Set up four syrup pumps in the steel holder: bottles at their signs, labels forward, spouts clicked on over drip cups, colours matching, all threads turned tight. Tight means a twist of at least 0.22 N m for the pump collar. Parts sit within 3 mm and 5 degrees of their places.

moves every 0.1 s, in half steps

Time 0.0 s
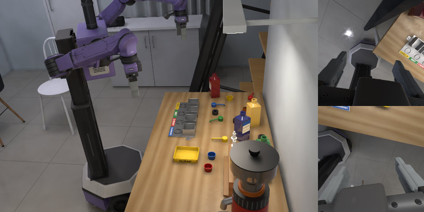C531 R461645521500600500521500402094e382615537 L522645686500600500521500402094e445584719

hold
R500506500 L500506500
R500520500e500518500 L500520500e500518500
R500538500e500538500 L500538500e500536500
R500554500e500554500 L500554500e500550500
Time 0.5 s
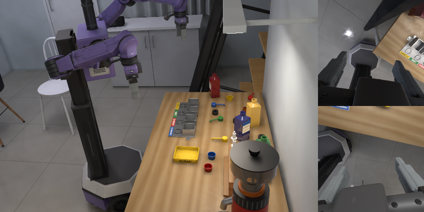C531 R461646521500600500521500402094e382617537 L522647686500600500521500402094e445586719

R500560500e500558500 L500562500e500556500
R500558500e500558500 L500558500e500556500
R499544503e501548502 L498544501e498554501
Le498536501
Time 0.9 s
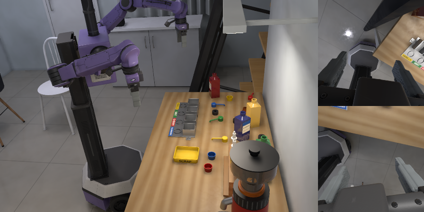C531 R461657521500600500521500402094e382626537 L522657686500600500521500402094e445595719

R498510501 L501510502
R500502500
L500502500
hold
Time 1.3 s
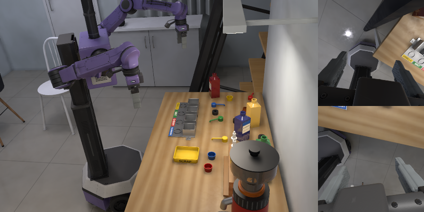C531 R461658521500600500521500402094e382628537 L522658686500600500521500402094e445598719

hold
hold
B500500498
B500500492
B500500484
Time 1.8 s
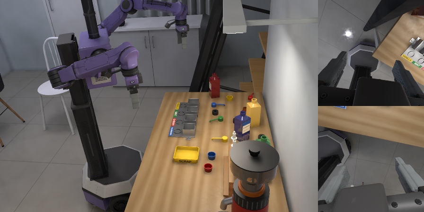C531 R459658520500600500520500402094e381628537 L522658684500600500519500402094e446598719

B500500477
R496500497 B500500470
L499500498 B500500463
B500500457
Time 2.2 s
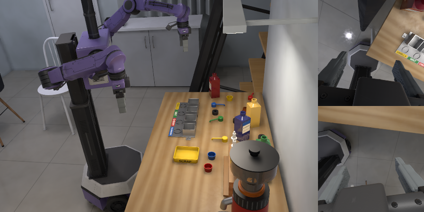C531 R447658515500600500512500401094e371628538 L524658672500600500512500401094e451598713

B500500451
B500500445
R497500499 L499500498 B500500439
B500500435
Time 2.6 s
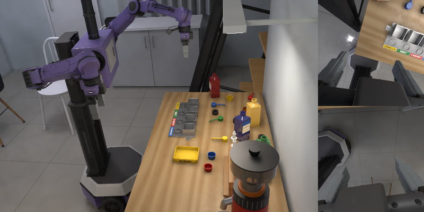C531 R423658506500600500495500400094e351628541 L525658649500600500495500400094e459598702

B500500431
R498500501 B500500427
B500500423
B500500420
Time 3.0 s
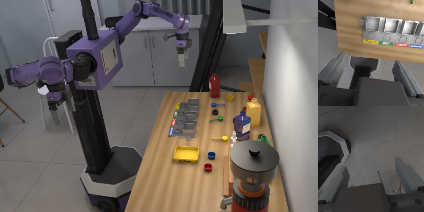C531 R385658501500600500471500404094e327628552 L518658615500600500471500404094e467598684

B500500418
R498500501 B500500416
B500500415
B500500415
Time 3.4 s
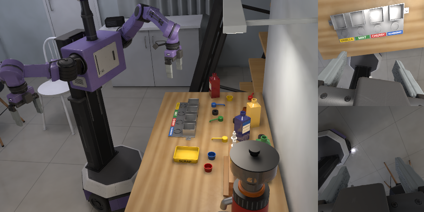C531 R345658506500600500448500415094e302628569 L504658582500600500448500415094e471598663

B500500416
L500500500 B500500417
B500500418
B500500420
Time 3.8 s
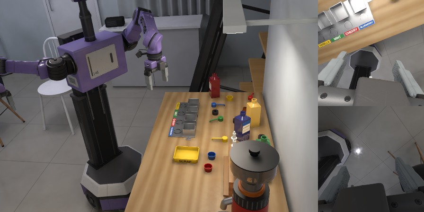C531 R309658520500600500428500430094e283628592 L481658555500600500428500430094e470598641

B500500423
B500500427
B500500431
B500500435
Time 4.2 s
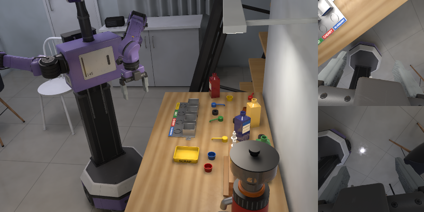C531 R284658537500600500416500445094e271628616 L460658538500600500416500445094e464598622

B500500440
R502500499 B500500446
B500500452
L503498501 B500500458
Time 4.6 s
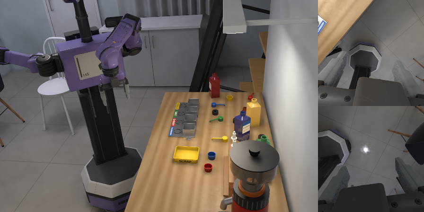C531 R264658557500600500408500462094e266628636 L437658526500600500408500462094e457598609

R502498499 B500500464
R502498499 B500500471
L503500501 B500500478
B500500485
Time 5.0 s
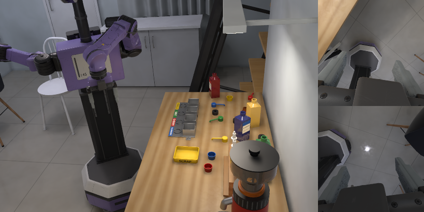C531 R257658567500600500405500469094e265628646 L426658523500600500405500469094e452598603

R504500498 L504500500 B500500493
L503500501 B503500498
B512500500
L502502499 B523500501
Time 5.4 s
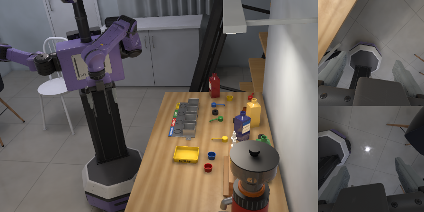C531 R257658566500600499405500470094e265628646 L426657520500600499405500470094e452598600

B535500501
B545500501
B553500500
B559500500
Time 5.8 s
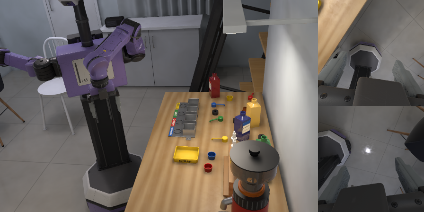C531 R263658546500600500405500470094e270628628 L433658500500600500405500470094e458598583

B564500500
B566500500
R501500497 B566500500
B563500500
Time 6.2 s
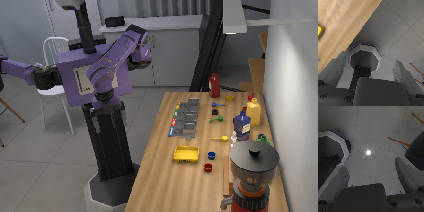C531 R272658518500600500405500470094e279628602 L441658473500600500405500470094e466598556

B559500500
B552500500
B544500500
B534500500
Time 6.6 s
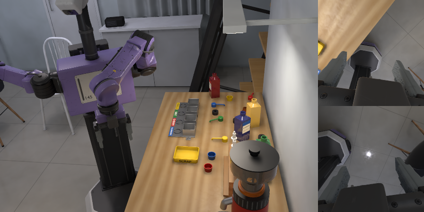C531 R278658499500600500405500470094e286628580 L447659454500600500405500470094e473598534

B523500500
B511500500
B503500503
B500500509
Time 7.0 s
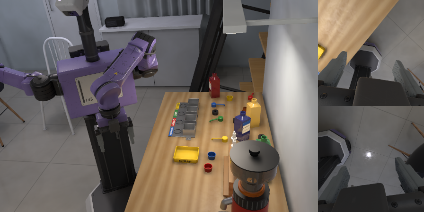C531 R280658493500600500405500470094e288628573 L450658448500600500405500470094e475598528

B501500518
B503500527
R505500493 B505500535
L505502497 B506500543
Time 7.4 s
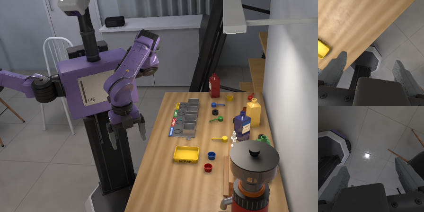C531 R289658481500600500408500461094e289628563 L462658451500600500408500461094e480598532

B507500550
B507500556
L504500503 B508500562
B509501568
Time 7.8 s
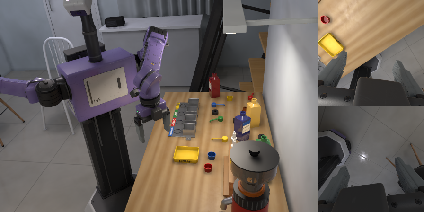C531 R310658459500600500416500446094e295628541 L485658460500600500416500446094e488598542

R504500498 B509501573
B509501576
B510501578
B511501581
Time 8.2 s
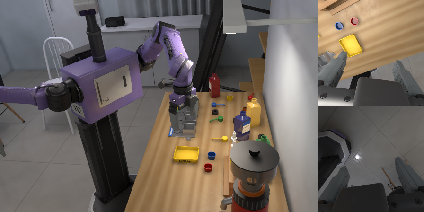C531 R338658438500600500429500430094e309628513 L510658475500600500429500430094e497598558

B511501583
B511501584
B511501583
B511501581
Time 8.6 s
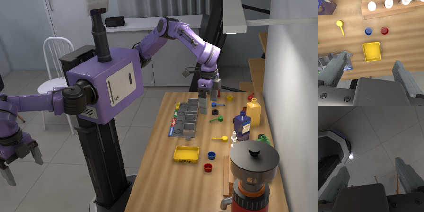C531 R384658420500600500451500413094e332628486 L539658503500600500451500413094e503598577

B510501579
B510501576
B509501572
B509501567
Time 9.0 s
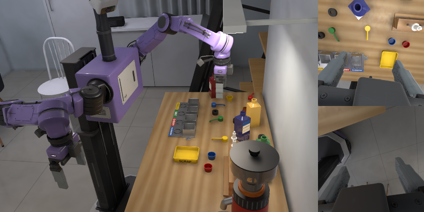C531 R423658415500600500472500404094e358628467 L555658531500600500472500404094e503597595

R498498501 B508501562
B507501555
B506501549
B505501542
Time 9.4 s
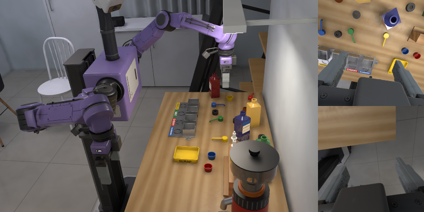C531 R451658417500600500488500401094e380628458 L563658553500600500488500401094e501597608

R497500499 L499498498 B504501534
B503500526
R496500500 B503500518
B502500510
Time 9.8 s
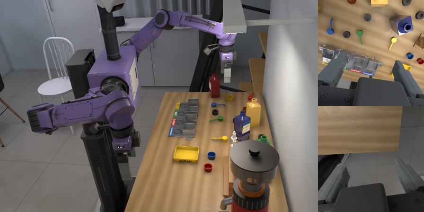C531 R463658419500600500495500400094e391628454 L565658562500600500495500400094e499598614

R496500500 L499500498
R497500499
hold
hold
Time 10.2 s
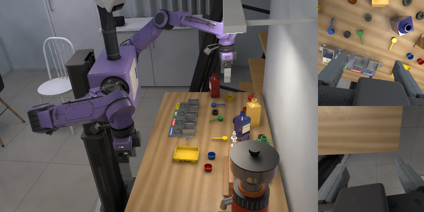C531 R463658419500600500495500400094e391628455 L565658562500600500495500400094e499598614

hold
L506514517501508502460
L510530535500518504500
L518550560501532506500
